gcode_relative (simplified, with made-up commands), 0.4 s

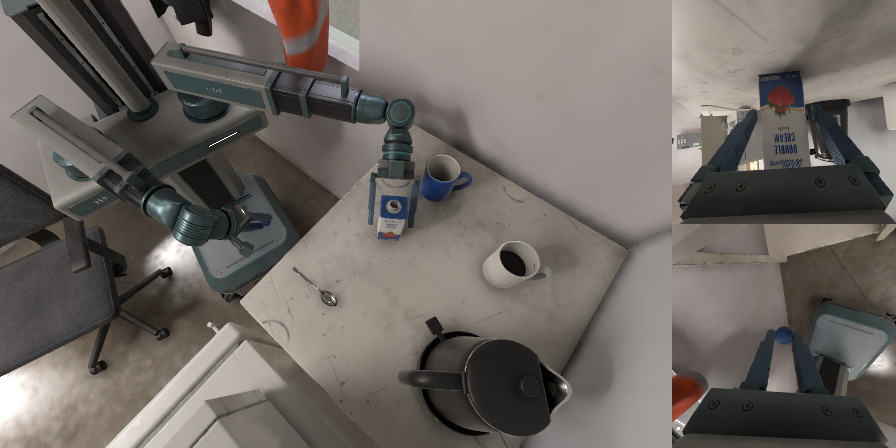R 429 133 848, -20 48 -85, 0 -87 -49, 26. L 644 385 931, 67 -55 -50, 63 77 0, 80. Camera 858 145 1585, -39 18 -90, 53 84 -6

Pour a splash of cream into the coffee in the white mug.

T1 G91 G1 X0.0 Y-0.1 Z0.0 A0.0 B0.0 C0.0 S20.2
T2 G91 G1 X13.1 Y-10.1 Z-1.1 A0.0 B0.3 C0.1 S77.0
